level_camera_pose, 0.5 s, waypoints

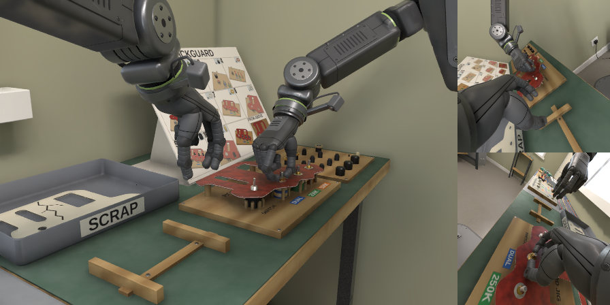R 95 243 697, 9 99 -12, -73 -2 -68, 6, tips 14 26 90, 16 52 90, 5 37 57, -8 34 51, -18 33 46. L -38 165 532, 0 100 0, -52 0 -85, 40, tips 13 -13 104, 20 -66 105, 6 -65 105, -8 -34 56, -18 -33 50. Base. Camera 273, 0 26 96, 100 -1 0
R524561424509599488427498432006t500500500i500500500m500500500r500500500l500500500 L490541383500600500448500415040t500500500i500500500m500500500r500500500l500500500 B500500500

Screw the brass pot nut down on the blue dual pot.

R524561424515599499510497401003t501503499i499500501m500500505r500500504l500500504 L490541383500600500447500415039i500501500m500499500r499500499 B501500500
